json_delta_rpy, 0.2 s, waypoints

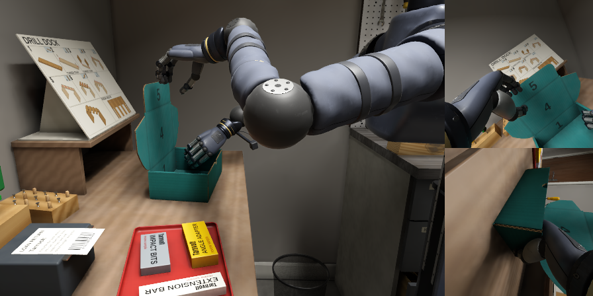R 622 -132 5, 73 -5 -69, 7 100 0, 5, tips 12 36 124, 21 56 124, 4 58 124, -13 58 122, -28 59 109. L 613 37 276, 49 -23 -84, -83 18 -53, 34, tips 15 -23 124, 21 -71 125, 4 -72 126, -13 -72 121, -27 -74 110. Base. Camera 333 835 339, 19 -94 -27, -98 -20 0

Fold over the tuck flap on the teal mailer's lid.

{"right": {"position": {"x": 0.0, "y": -1.0, "z": -7.8}, "rotation": {"roll": -0.3, "pitch": -1.3, "yaw": -0.1}, "grip": 0.00, "thumb": {"thumb_x": 0.4, "thumb_y": 14.6, "thumb_z": -4.8}, "index": {"index_x": -0.2, "index_y": -4.1, "index_z": -1.3}, "middle": {"middle_x": 0.3, "middle_y": -2.4, "middle_z": -1.1}, "ring": {"ring_x": 0.7, "ring_y": -2.2, "ring_z": -0.4}, "little": {"little_x": 0.2, "little_y": -0.4, "little_z": -0.1}}, "left": {"position": {"x": 25.6, "y": -12.9, "z": 15.3}, "rotation": {"roll": -2.5, "pitch": -1.7, "yaw": 7.0}, "grip": 0.36, "thumb": {"thumb_x": 0.1, "thumb_y": -0.1, "thumb_z": 0.0}, "index": {"index_x": 0.0, "index_y": -1.0, "index_z": 0.0}, "middle": {"middle_x": 0.0, "middle_y": -0.3, "middle_z": 0.0}, "ring": {"ring_x": 0.0, "ring_y": -0.3, "ring_z": 0.0}, "little": {"little_x": -0.1, "little_y": -0.2, "little_z": 0.0}}}
